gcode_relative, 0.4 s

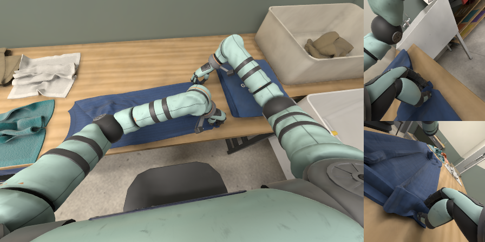R 562 -173 815, 0 0 -100, 0 100 0, 4, tips 13 34 102, 17 50 104, 3 52 103. L 342 -191 814, 0 -1 -100, 1 100 -1, 3, tips 13 -36 102, 18 -51 104, 3 -52 104. Base. Head -9 54. Camera 158 -13 1290, 41 -9 -91, -15 -99 3

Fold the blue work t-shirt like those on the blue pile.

T1 G91 G1 X-0.8 Y4.0 Z0.1 A0.0 B0.0 C0.0 S0.0
T1 M100 (thumb) 0.2 2.6 -0.8
T1 M100 (index) -0.5 -2.9 -1.3
T1 M100 (middle) 0.4 -2.5 -0.2
T2 G91 G1 X-0.8 Y3.2 Z0.0 A0.0 B0.0 C0.0 S0.0
T2 M100 (thumb) 0.2 -1.6 -1.0
T2 M100 (index) 0.0 2.6 -0.1
T2 M100 (middle) 0.2 2.0 0.0
